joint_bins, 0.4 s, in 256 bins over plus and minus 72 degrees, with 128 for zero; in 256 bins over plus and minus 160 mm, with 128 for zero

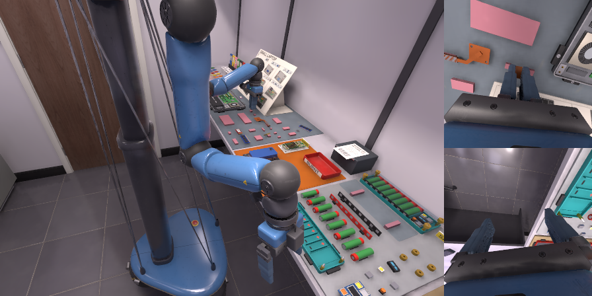R joints 63 -6 124 0 -103 0, 240 -532 88, 12 -23 -97, 89 46 0, 94. L joints 20 9 100 3 -111 -7, 460 343 49, -1 -5 -100, -21 98 -4, 12. Torso joints 820. Base. Camera 33 -763 602, 18 79 -59, 98 -21 3

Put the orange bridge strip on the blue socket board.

128 128 128 128 128 128 255 141 129 127 115 130 70 28 128 128 128 128
